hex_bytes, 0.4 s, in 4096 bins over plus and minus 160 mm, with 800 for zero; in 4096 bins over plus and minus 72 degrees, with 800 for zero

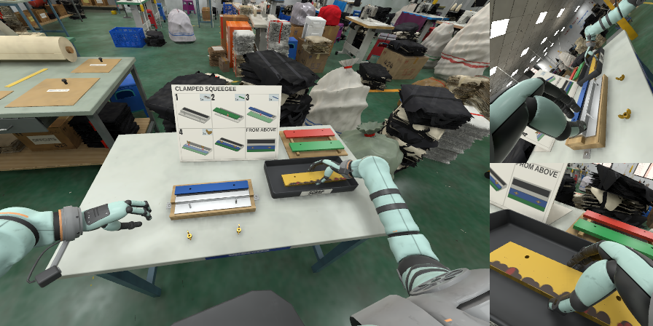R 299 545 445, -51 86 -8, -13 1 99, 53, tips 13 5 105, 18 71 105, 4 70 105. L -235 428 196, 33 91 25, -72 41 -56, 14, tips 13 -26 104, 18 -53 105, 4 -53 105. Base. Camera 565, 3 73 68, 100 -4 0

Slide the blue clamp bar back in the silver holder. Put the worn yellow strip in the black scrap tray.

8008008008008008002D37FD7B08008018698017FA882803800800800800800800D2A800800800800800800800800800800800800
